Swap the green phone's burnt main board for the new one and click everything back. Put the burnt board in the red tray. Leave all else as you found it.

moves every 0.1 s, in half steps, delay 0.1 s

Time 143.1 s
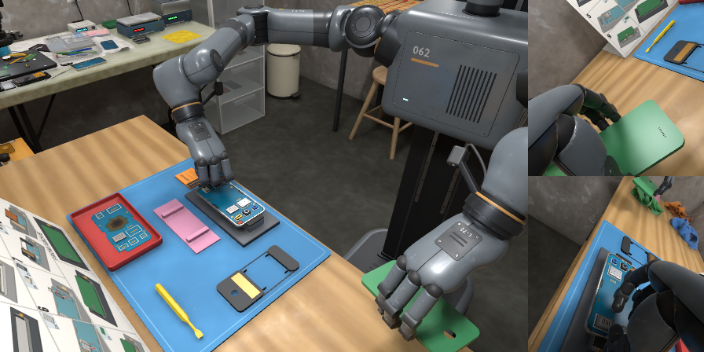C538 R473627411499600501552502415004t518532607i525561608m506544575r487541567e495576511 L549611327500600501589500546068t517494624i528410625m506410625r484410621e660569336

Li502507501m499505500r498502500
R501502503500498500500 Li501507501m499505500r498502500
R502508504 Li501507501m499505500r498502500
R504514505 Li502507500m499504500r498502500
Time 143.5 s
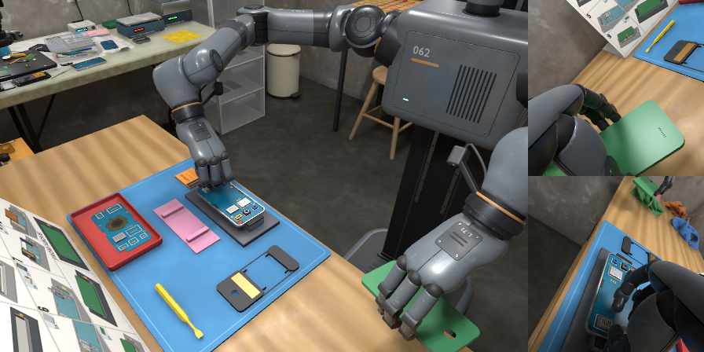C538 R474627412499600501553502415005t518532607i525561609m506544575r487541567e495576511 L549611327500600501589500546068t517494624i527410625m506410625r484410621e660569336

R507516504500498500500 Li502507500m499504500r498502500
R507512504 Li502507500m499504500r498502500
R503506502500498500500 Li502507500m499505499r498502500
R502502501 Li502507500m499505499r498502500
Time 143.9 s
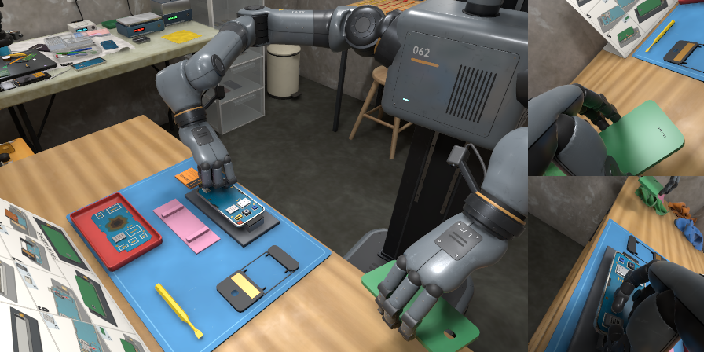C538 R475630413499600501554502416005t518532607i525561609m506544575r487541567e495577512 L549611327500600501589500546068t517494624i527410625m506410625r484410621e660569336

Li502507500m499504499r498502500
Li502507500m499504500r498502500
Rt500503500i500497500 Li502507500m499504500r498502500
Rt500505500i500496500 Li502507500m499504500r498502500
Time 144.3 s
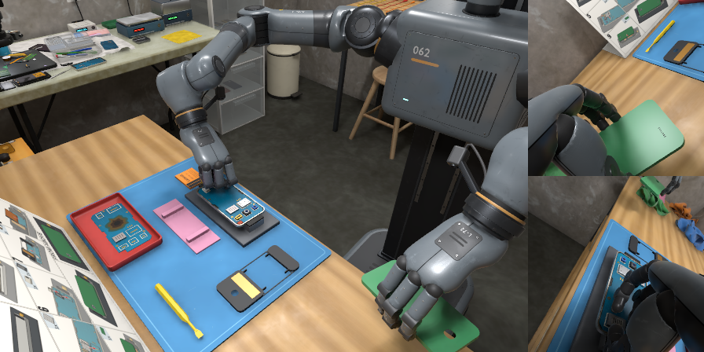C538 R475630413499600501554502416004t518532607i525561609m506544575r487541567e495577512 L549611327500600501589500546068t517494624i528410625m506410624r484410621e660569336

Ri500496500 Li502507501m499505500r498502500
Rt500500501i500495500 Li502507501m499505500r498502500
Rt500501499i500498499 Li501507501m499504500r498502500
Rt501505497i500495497m500500497r500500497 Li502507500m499504500r498502500
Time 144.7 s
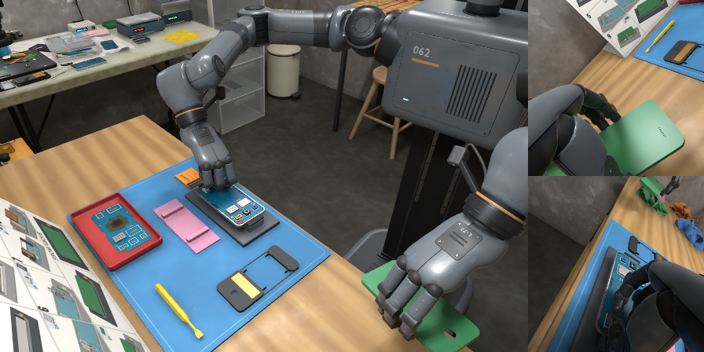C538 R475630413499600501554502416001t517534608i525558610m506544575r487541567e495577512 L549611327500600501589500546068t517494624i528410625m506410624r484410621e660569336

Rt501509495i499493495 Li502507500m499504500r498502501
Rm500500497r500500497 Li502507500m499505500r498502501
Rt501510496i499491495m500500497r500500497 Li502507501m499505500r498502500
Rm500500497r500500497 Li502507501m499505500r498501500
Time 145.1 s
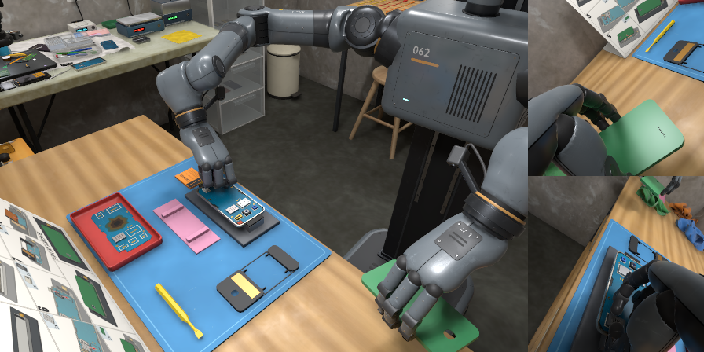C538 R475630413499600501554502416001t517534608i525558609m506544571r487541563e495577512 L549611327500600501589500546068t517494624i528410625m506410625r484410621e660569336

Rm500500497r500500497 Li502507501m499504500r498501500
Li502507500m499504500r498501500
Rm500500497r500501497 Li502507500m499505500r498501500
Li502507500m499505500r498501500
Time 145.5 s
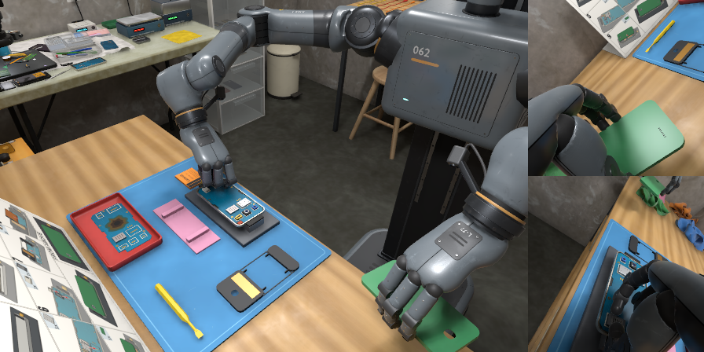C538 R475630413499600501554502416000t517534608i525558609m506544568r487541559e495577512 L549611328500600501589500546068t517494624i528410625m506410625r484410621e660569336

R500504500 Li502507500m499505499r498502500
R500506500m500500497r500501498 Li502507500m499504499r498502500
Li502507500m499504499r498502500
Li502507500m499504500r498502500
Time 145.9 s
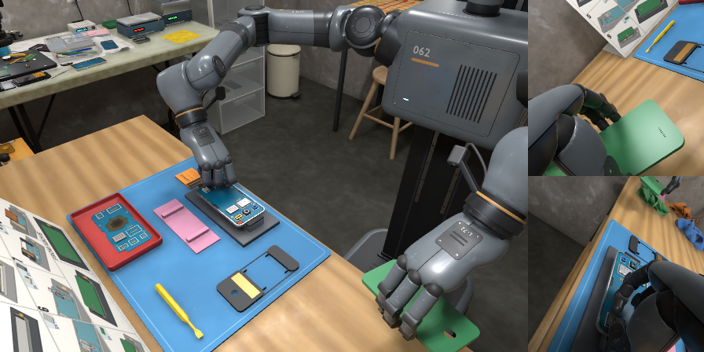C538 R475630413499600501554502416001t517534608i525558609m506544564r486542557e495577512 L549611328500600500589500546068t517494624i528410625m506410624r484410621e660569336

Li502507500m499504500r498502500
Li502507500m499504500r498502500
Rt501507497i499493496m500501500 Li501507501m499505500r498502500
Rt500502499i500498499m500501500 Li501507501m499505500r498502500
R500502500t500499500i500501500m500499500 Li501507501m499505500r498502500
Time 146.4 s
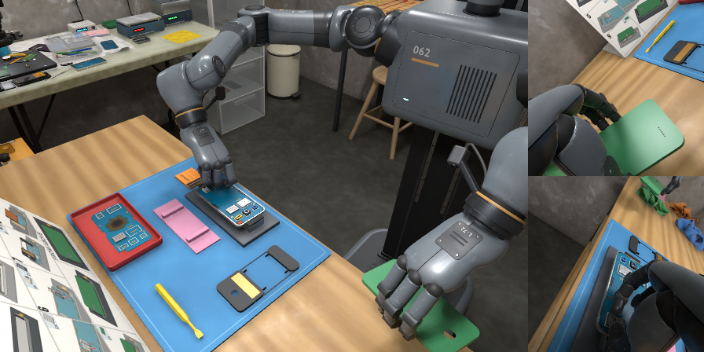C538 R475630413499600501554502416001t517534608i525558609m506544564r486542556e495577512 L549611328500600500589500546068t517494624i528410624m506410624r484410621e660569336

R500500500t500498500i500502500m500499500 Li501507500m499504500r498502500
R499496497t500497500i500503500 Li502507500m499504500r498502500
R502486489500506500500t500497500i500504500m500500501r500500501 Li502507501m499504500r498502500
R505478477500516500500t500492500i501508500m500500505r500499505 Li501507501m499505500r498502500
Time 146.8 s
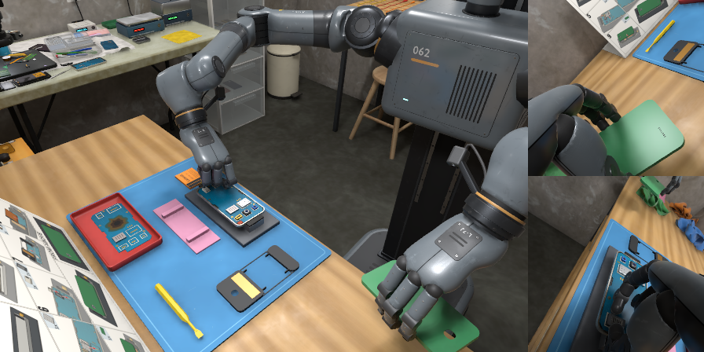C538 R475630412499600501554502416004t517532608i525561609m506544564r486542556e495577511 L549611327500600501589500546068t517494624i528410625m506410625r484410621e660569336

R511482451498536499500t500489501i501512500m500499507r500499505 Li501507501m499505500r498502500
R516490423498556499500t500485502i501515501m500499507r500499505 Li502507500m499505500r498502500
R519498406497568498500t500486504i501513504m500500506r500499505 Li502507500m499504500r498502500
R521500399495572497500m500501504r500499505 Li502507500m499504500r498502500
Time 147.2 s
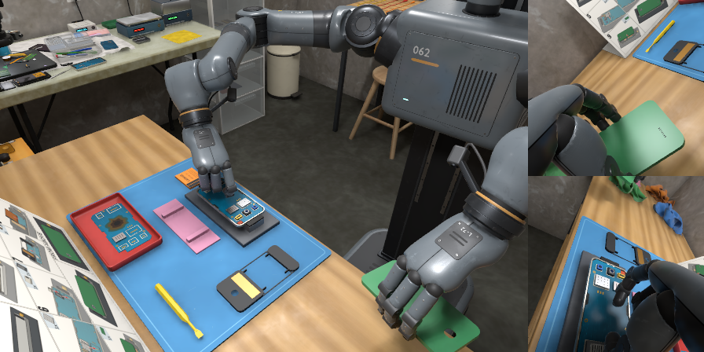C538 R477627400500600501525501403024t517518609i527575610m506543571r487541562e493578507 L549611328500600500589500546068t517494624i527410625m506410625r484410621e660569336

R525500396495572497500 Li502507500m499504499r498502500
R525500393496574500500 Li502507500m499505499r498502500
R525500393497574498500i500501500 Li502507500m499504499r498502500
R525498393495574497500 Li502507500m499504500r498502500
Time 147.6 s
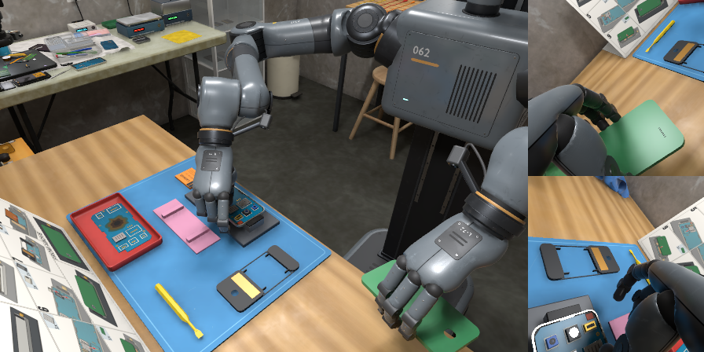C538 R483627378503600498472499404034t517511612i527581613m506544574r487540567e491588490 L549611328500600500589500546068t517494624i527410625m506410624r484410621e660569336

R524500395495574497500 Li502507500m499504500r498502500
R523504400498572496500 Li502507500m499504500r498502500
R518516415499562497500 Li501507501m499505500r498502500
R515526437498546499500e527514413 Li501507501m499505500r498502500
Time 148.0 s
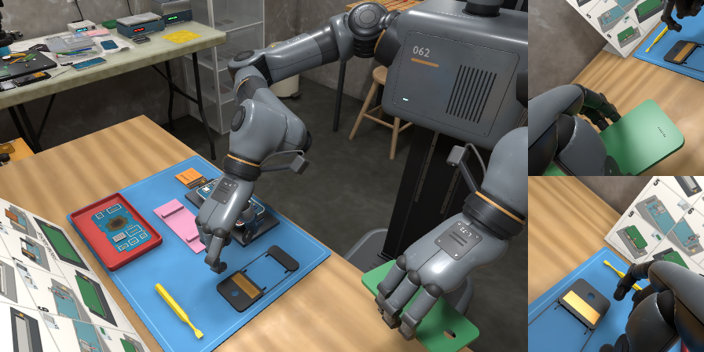C538 R487627358506600494432500427035t517511612i527581613m506544574r487540567e493594469 L549611328500600500589500546068t517494624i528410624m506410624r484410621e660569336

R509532466498526499500e518510455 Li501507501m499504500r498502500
R502530489 Li502507500m499504500r498502500
R499520502 Li502507500m499504500r498502500
Li502507500m499505500r498502500
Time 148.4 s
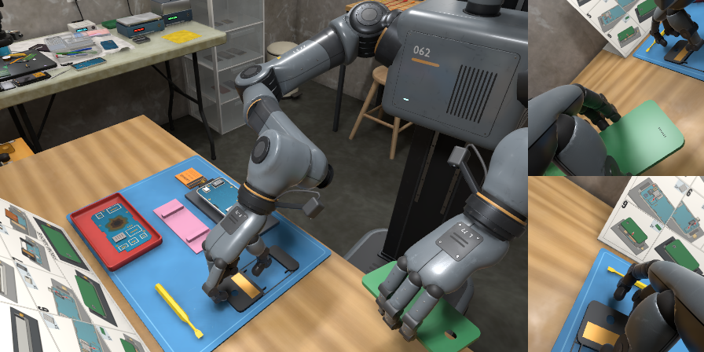C538 R489633350506600493417501444035t517511612i527581613m506544574r487540567e497597458 L549611327500600500589500546068t517494624i528410625m506410625r484410621e660569336

R501500498 Li502507501m499505500r498502500
Li502507501m499504500r498502500
R500500500 Li502507501m499504500r498502500
R502508501 Li502507500m499504500r498502500
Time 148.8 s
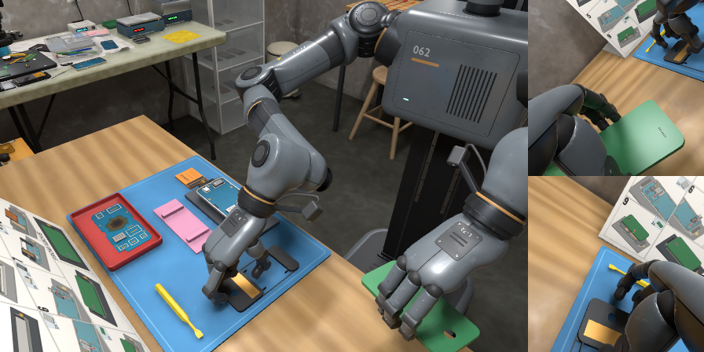C538 R489634349505600492418500443035t517511612i527581613m506544574r487540567e497597458 L549611327500600501589500546068t517494624i528410625m506410625r484410621e660569336

R502514501 Li502507500m499505500r498502500
R502518501 Li502507500m499505500r498502500
R502516501 Li502507500m499504499r498502500
Li502507500m499504499r498502500
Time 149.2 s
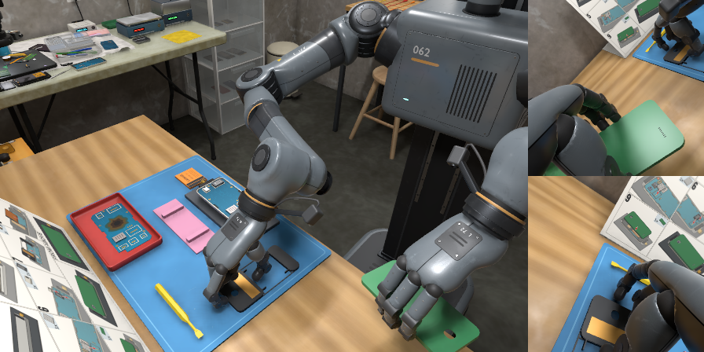C538 R489636350505600492418500443035t517511612i527581613m506544574r487540567e498598458 L549611327500600501589500546068t517494624i527410625m506410625r484410621e660569336

Li502507501m499504500r498502500
Li502507500m499504500r498502500
Li502507500m499505500r498502501
Rt501503496i500496496 Li502507500m499505500r498502501
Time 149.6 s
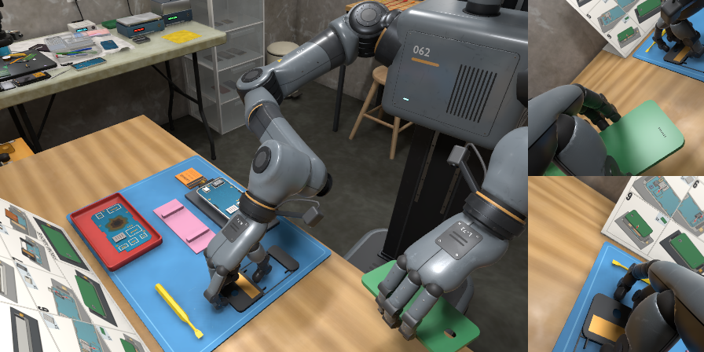C538 R489637350505600492418500443035t517511612i527582613m506544574r487540567e498598458 L549611328500600500589500546068t517494624i528410625m506410625r484410621e660569336

Rt500505496i499494496 Li502507501m499505500r498502500
R500504500t500505497 Li502507501m499504500r498501500
Rt500502501i500498501 Li502507501m499504500r498501500
Rt501503501i500497501m500500498r500500498 Li502507500m499504499r498501500
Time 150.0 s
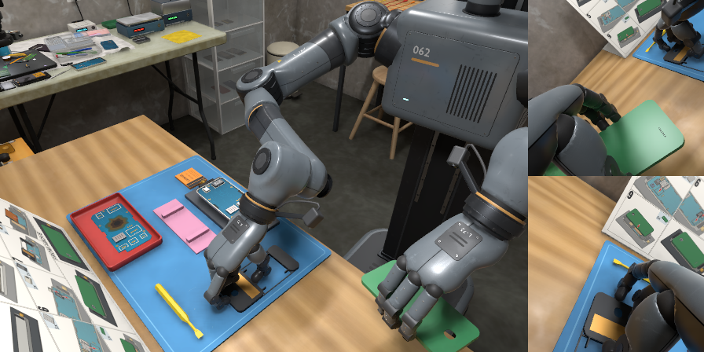C538 R490637350505600492418500443030t517515609i527579609m506544574r487540567e498599458 L549611327500600501589500546068t517494624i528410625m506410625r484410621e660569336

Rt501503500i500495499m500500497r500500497 Li502507500m499505500r498501500
Rm500500497 Li502507500m499505500r498501500
Rt500504499m500500498r500500498 Li502507500m499504500r498502500
R500500500i500496499 Li502507501m499504500r498502500
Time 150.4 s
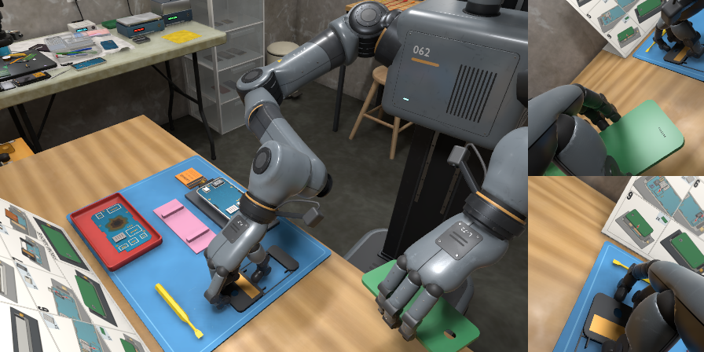C538 R490637350505600492418500443030t517514609i527578610m506544572r487540564e498599458 L549611327500600501589500546068t517494624i528410625m506410625r484410621e660569336

R500498500m500500499 Li502507501m499505500r498502500
R500496500 Li502507501m499505500r498502500
Li502507500m499505500r498502500
R500492500t501505500i500495499m500500499r500501499 Li502507500m499504500r498502500
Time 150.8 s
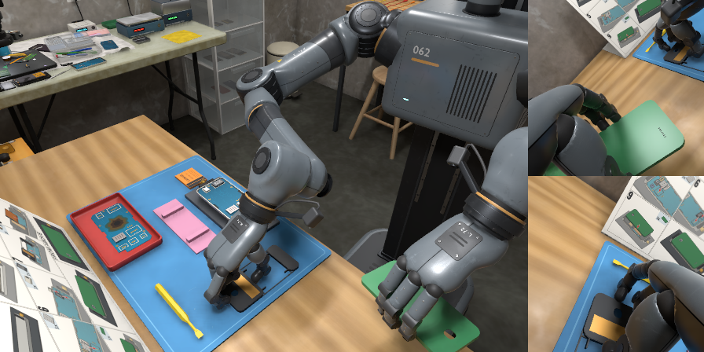C538 R490637349506600492418500443030t517514609i527578610m506544570r487540563e498598458 L549611327500600501589500546068t517494624i528410625m506410625r484410621e660569336

R499484502 Li502507500m499504500r498502500
R500464500t501507499i500494498m500500498r500501498 Li502507500m499504499r498502500
R500448507502494501500 Li502507500m499505499r498502500
R500448531502466501500t501508498i499492498m500500498r500500498 Li502507500m499504499r498502500
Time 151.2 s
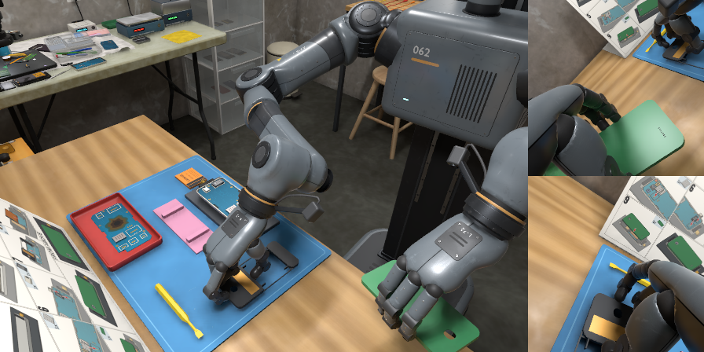C538 R489633350505600492418500443030t517515609i527578610m506544569r487541562e497597458 L549611327500600501589500546068t517494624i528410625m506410625r484410621e660569336

R501462557501438503500e468472584 Li502507501m499504500r498502500
R499480574502422501500t501509498i499491498m500500498r500500498 Li502507500m499504500r498502500
R500492582502414501500 Li502507500m499504500r498502500
R500498582503412499500t501511498i499490497m500501498r500501498 Li502507500m499505500r498502500
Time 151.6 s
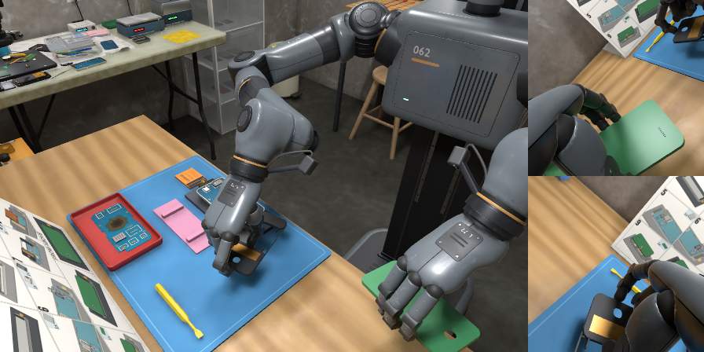C538 R489624362506600497452500412030t517515609i527578610m506544567r487541559e491590478 L549611328500600501589500546068t517494624i528410625m506410624r484410621e660569336

R500500582502412497500 Li502507501m499505500r498502500
R501500580500410496500 Li501507501m499504500r498502500
R502500578500412496500t502512498i499489497m500500498r500501499 Li501507501m499504500r498502500
R501502573501422494500 Li502507500m499504499r498502500
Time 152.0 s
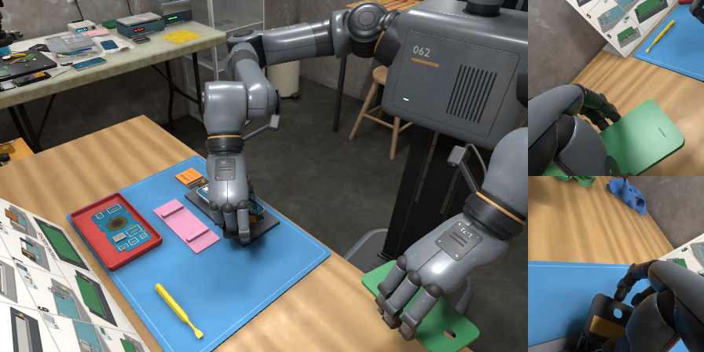C538 R489625377506600501507501400030t516515609i527578610m506545565r487542558e490585490 L549611327500600501589500546068t517494624i528410625m506410625r484410621e660569336

R499504560501434494500 Li502507500m499505500r498502500
R500510539500454496500 Li502507500m499504500r498502500
R500512523502472497500 Li502507500m499504500r498502500
R502510513 Li502507501m499504500r498502500
